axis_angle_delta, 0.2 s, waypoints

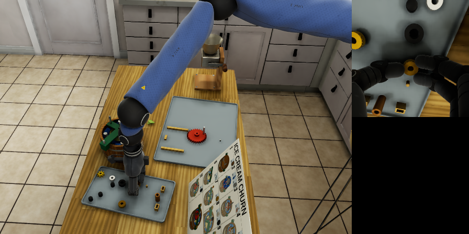R 842 8 15, 0 1 -100, 16 -99 -1, 14, tips 0 -20 158, 15 16 160, -15 16 160. Base. Camera 581 627 947, 14 -73 -67, -98 -20 1

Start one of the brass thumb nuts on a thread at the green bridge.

position: 0.0 -0.1 0.9; gripper: 0.0; thumb: 0.0 0.7 -0.3; index: 0.0 -0.6 -0.3; middle: 0.0 -0.6 -0.3
base: 0.0 0.0 0.0
